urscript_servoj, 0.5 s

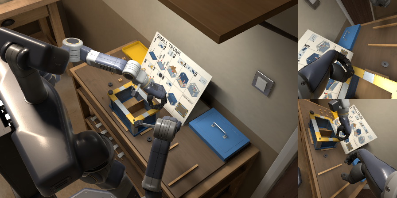R joints 52 38 -56 123 49 -99 -3, 412 -149 218, 0 0 -100, 77 63 0, 34, tips 15 22 124, 23 71 126, 7 72 125, -10 40 66, -21 39 59. L joints 38 72 -94 93 61 -51 18, 519 51 137, 0 0 -100, -73 68 0, 13, tips 24 -33 124, 24 -62 126, 6 -59 124, -10 -40 59, -21 -40 53. Torso joints 654. Base. Camera -32 -646 1222, 38 53 -76, 81 -59 0
servoj([0.9043, 0.6584, -0.9736, 2.1438, 0.8627, -1.7216, -0.0578]) # right
rq_move(165) # right
set_thumb([0.015, 0.022, 0.124]) # right
set_index([0.023, 0.071, 0.126]) # right
set_middle([0.007, 0.072, 0.125]) # right
set_ring([-0.010, 0.040, 0.066]) # right
set_little([-0.021, 0.039, 0.059]) # right
servoj([0.6547, 1.2639, -1.6432, 1.6273, 1.0723, -0.8983, 0.3116]) # left
rq_move(221) # left
set_thumb([0.024, -0.033, 0.124]) # left
set_index([0.024, -0.062, 0.126]) # left
set_middle([0.006, -0.059, 0.124]) # left
set_ring([-0.010, -0.040, 0.059]) # left
set_little([-0.021, -0.040, 0.053]) # left
set_torso([0.654])
set_base([0.000, 0.000, 0.0000])

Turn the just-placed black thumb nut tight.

servoj([0.9018, 0.6596, -0.9740, 2.1430, 0.8618, -1.7217, -0.0560]) # right
rq_move(164) # right
set_thumb([0.015, 0.022, 0.125]) # right
set_ring([-0.010, 0.040, 0.065]) # right
set_little([-0.022, 0.039, 0.059]) # right
servoj([0.6558, 1.2728, -1.6105, 1.5095, 1.4101, -0.8761, -0.2280]) # left
rq_move(254) # left
set_thumb([0.013, -0.061, 0.111]) # left
set_index([0.021, -0.041, 0.118]) # left
set_middle([0.006, -0.049, 0.120]) # left
set_ring([-0.010, -0.041, 0.057]) # left
set_little([-0.022, -0.042, 0.051]) # left
set_base([0.000, 0.000, 0.0003])
